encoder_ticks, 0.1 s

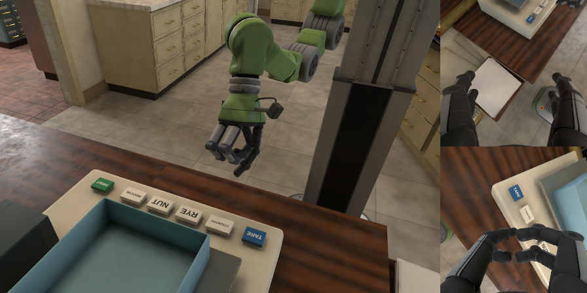R joints 13 4 58 60 153 118 157, 641 -266 1057, 45 13 -88, 82 -45 36, 0, tips 0 0 147, 18 11 108, -18 11 108, -18 -11 108. L joints 8 5 66 66 147 154 161, 583 141 1170, 33 -44 -83, -82 -57 -2, 126, tips 18 74 147, 18 -74 147, -18 -74 147, -18 74 147. Torso joints 783. Camera 1081 -131 1449, -75 -30 -59, -38 92 2
2193,2088,2708,2728,3792,3390,3835,0,0,0,147,18,11,108,-18,11,108,-18,-11,108,2134,2109,2799,2796,3719,3803,3881,126,18,74,147,18,-74,147,-18,-74,147,-18,74,147,783

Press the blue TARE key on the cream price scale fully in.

2146,2134,2631,2715,3842,3271,3873,0,0,0,147,18,11,108,-18,11,109,-18,-11,109,2134,2108,2799,2797,3719,3803,3881,126,18,74,147,18,-74,147,-18,-74,147,-18,74,147,783
